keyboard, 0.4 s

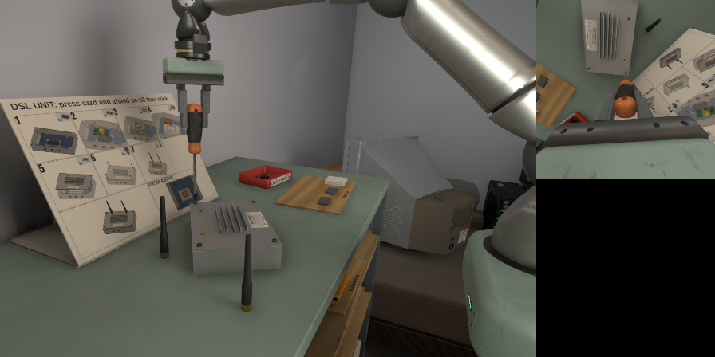R -146 97 735, 0 100 0, -91 0 -41, 31. Base. Camera 322, 1 28 96, 100 -4 0

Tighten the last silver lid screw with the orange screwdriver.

> f10 s1 x9
